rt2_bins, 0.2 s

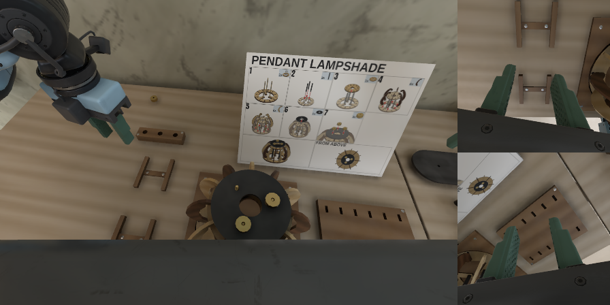R 374 -417 249, 0 1 -100, -55 -83 -1, 36. L 427 224 217, -1 0 -100, -33 -94 1, 42. Base. Head 0 57. Camera 177 0 533, 54 0 -84, 0 -100 0

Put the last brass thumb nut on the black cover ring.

0 128 128 128 128 128 128 172 150 169 117 129 128 189 158 128 128 128 128 128
